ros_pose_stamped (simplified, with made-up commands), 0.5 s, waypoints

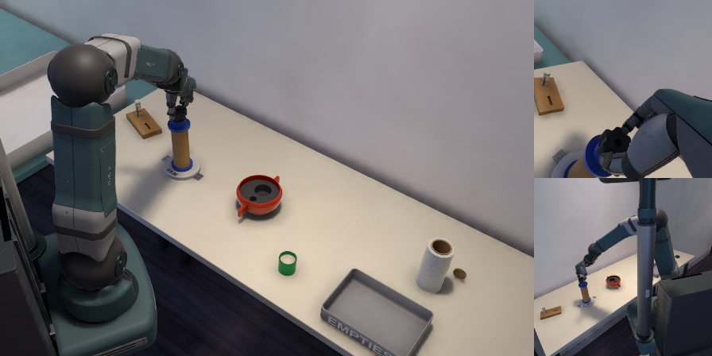R 363 425 191, -10 11 -99, 76 65 0, 17, tips 20 23 124, 15 67 125, 6 44 67. Base. Camera 29 -733 1050, 34 66 -67, 91 -42 4
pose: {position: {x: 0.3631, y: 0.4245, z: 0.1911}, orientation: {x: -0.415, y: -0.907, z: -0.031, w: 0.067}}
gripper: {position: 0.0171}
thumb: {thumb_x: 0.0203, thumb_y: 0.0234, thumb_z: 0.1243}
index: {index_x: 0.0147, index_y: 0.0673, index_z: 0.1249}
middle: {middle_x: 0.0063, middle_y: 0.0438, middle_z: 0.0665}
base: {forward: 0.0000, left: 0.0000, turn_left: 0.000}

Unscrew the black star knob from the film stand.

pose: {position: {x: 0.3600, y: 0.4274, z: 0.1920}, orientation: {x: -0.269, y: -0.963, z: 0.011, w: -0.032}}
gripper: {position: 0.0015}
thumb: {thumb_x: 0.0154, thumb_y: 0.0560, thumb_z: 0.1122}
index: {index_x: 0.0206, index_y: 0.0364, index_z: 0.1119}
middle: {middle_x: 0.0063, middle_y: 0.0448, middle_z: 0.0627}
base: {forward: 0.0001, left: 0.0000, turn_left: 0.000}
